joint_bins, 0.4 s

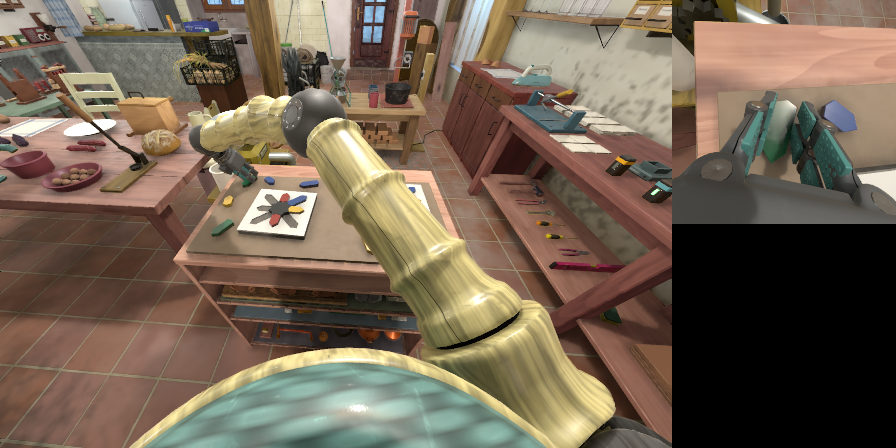R joints 110 -18 43 50 109 67 94, 961 219 48, 44 -29 -85, -55 -84 1, 28. Torso joints 543. Head -9 45. Camera 130 -12 553, 70 -11 -71, -15 -99 0

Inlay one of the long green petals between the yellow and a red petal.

139 135 132 145 127 124 127 0 128 128 128
